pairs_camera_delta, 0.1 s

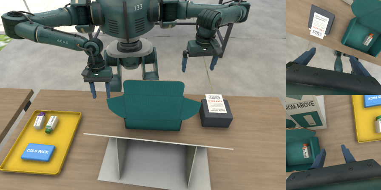R -179 1 803, 3 88 47, -100 2 4, 50. L 232 -115 784, 2 69 72, -100 7 -3, 110. Base. Camera 731, -3 -69 -72

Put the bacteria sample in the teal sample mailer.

R: position x=-65 y=+13 z=+9 rotation rx=+0.0 ry=-1.4 rz=-0.7 | L: position x=+0 y=+0 z=+0 | base forward=+0 left=+0 turn_left=+0.0
